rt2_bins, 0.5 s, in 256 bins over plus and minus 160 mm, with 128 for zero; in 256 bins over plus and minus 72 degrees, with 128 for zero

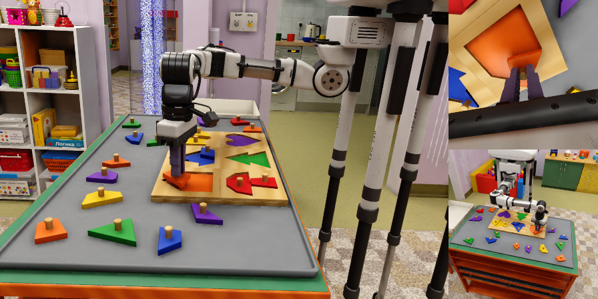R 654 351 58, 0 0 -100, 30 95 -1, 13. Base. Camera 566 1123 388, -2 -94 -34, -100 0 4

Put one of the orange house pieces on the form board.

0 128 128 122 128 128 128 255 128 128 128
